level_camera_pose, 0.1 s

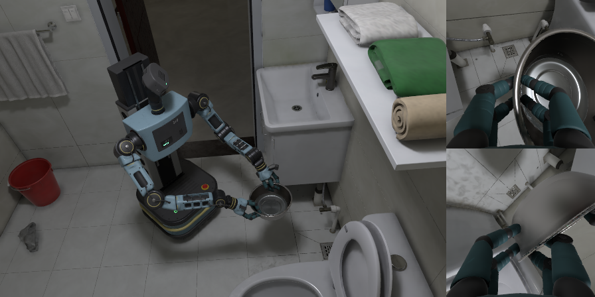R 32 1419 997, 80 60 0, 40 -54 74, 2, tips 19 -6 128, 19 12 129, -19 6 130, -19 -7 130. L 141 1418 1145, 48 79 -38, -37 -21 -90, 0, tips 19 7 129, 19 -5 130, -19 -7 129, -19 7 129. Camera 1861, -7 69 72, 100 10 0
R508855499580560500540446574002t500500500i500500500m500500500r500500500 L535854536548579462463479410000t500500500i500500500m500500500r500500500

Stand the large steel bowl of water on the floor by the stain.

R508861499581559502538445574000t500513494i500488495m500465470r500533475 L536861536547579462463479410000t500479487i500529480m500525484r500474483
